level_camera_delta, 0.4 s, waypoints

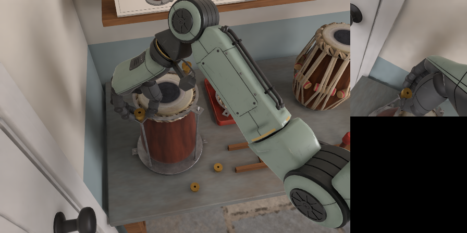R -99 506 406, 0 100 0, -100 0 2, 23, tips 20 33 149, 30 76 150, 8 75 150, -13 48 80. Base. Camera 795, -2 79 61, 100 3 0

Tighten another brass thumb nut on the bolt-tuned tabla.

R500500500500503500481t501516496i499492498m500492497r500500496 B500500500
